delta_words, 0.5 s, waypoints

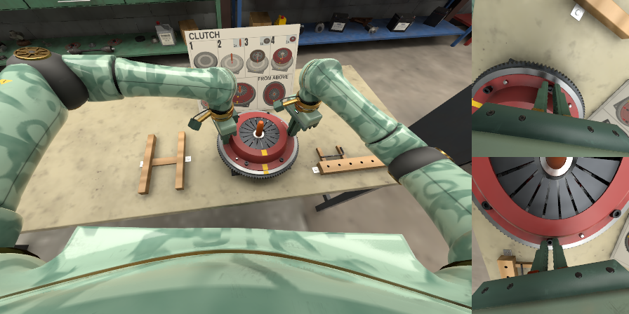R 201 445 356, 0 100 1, -40 -1 92, 11. L -40 447 323, 0 100 0, -40 0 91, 11. Base. Camera 529, 0 87 49, 100 0 0

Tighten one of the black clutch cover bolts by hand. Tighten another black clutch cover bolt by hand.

R down 1 near 1 cw 12 close 11 L away 1 cw 12 close 11 B500500500
